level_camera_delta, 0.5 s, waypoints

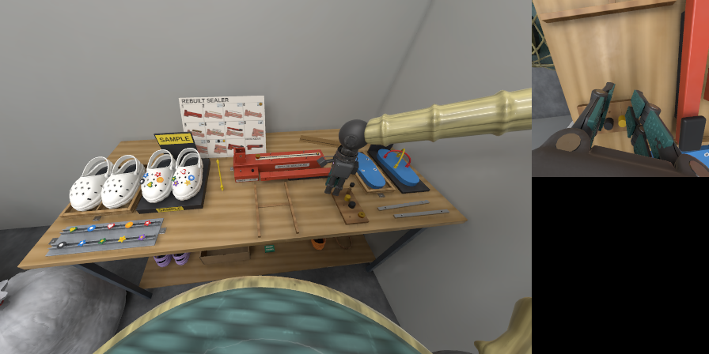R 257 511 454, -1 100 1, 30 -1 95, 30. Base. Camera 608, 0 71 70, 100 0 0

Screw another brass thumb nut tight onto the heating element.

R602525424499452499500 B500500500
